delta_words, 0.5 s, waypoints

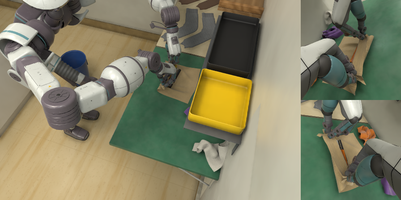R 63 1055 835, -8 100 -2, 92 8 39, 0, tips 19 52 153, 31 62 155, 3 60 154. L 105 1050 984, -3 100 7, -34 -8 94, 0, tips 21 -47 154, 31 -64 155, 8 -62 155. Base. Camera 1918, -1 83 56, 100 1 0

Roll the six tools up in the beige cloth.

R right 2 up 1 near 3 tipaway 0t507536482i497475488m503489493 L right 5 up 2 near 7 tipaway 0t505461482i497527487m499513492 B500500500
